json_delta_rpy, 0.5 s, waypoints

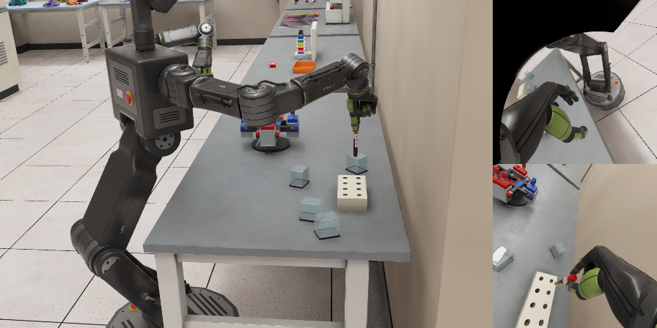R 452 -489 1068, 0 0 -100, 84 55 0, 4, tips 15 31 124, 16 57 126, 7 44 65, -10 41 57, -21 40 52. L 386 359 1045, 0 0 -100, 67 74 0, 55, tips 15 -12 124, 24 -81 125, 6 -82 126, -10 -40 66, -22 -39 59. Base. Camera -639 -1641 1606, 48 79 -38, 84 -54 -5

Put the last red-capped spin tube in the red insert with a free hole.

{"right": {"position": {"x": 18.7, "y": 110.4, "z": 82.3}, "rotation": {"roll": 0.0, "pitch": 0.2, "yaw": 0.4}, "grip": 0.00, "thumb": {"thumb_x": 1.1, "thumb_y": 13.3, "thumb_z": -3.9}, "index": {"index_x": 2.0, "index_y": -13.6, "index_z": -4.9}, "middle": {"middle_x": 0.0, "middle_y": 1.0, "middle_z": -1.5}, "ring": {"ring_x": 0.1, "ring_y": 1.7, "ring_z": -1.6}, "little": {"little_x": 0.0, "little_y": 0.9, "little_z": -0.7}}, "left": {"position": {"x": 0.3, "y": 0.4, "z": -0.3}, "rotation": {"roll": -0.1, "pitch": 0.0, "yaw": 0.0}, "thumb": {"thumb_x": -0.7, "thumb_y": 0.7, "thumb_z": 0.0}, "index": {"index_x": 0.0, "index_y": -0.6, "index_z": 0.0}, "middle": {"middle_x": 0.0, "middle_y": -0.5, "middle_z": 0.0}, "ring": {"ring_x": 0.0, "ring_y": -0.1, "ring_z": -0.1}, "little": {"little_x": 0.2, "little_y": -0.3, "little_z": -0.3}}}
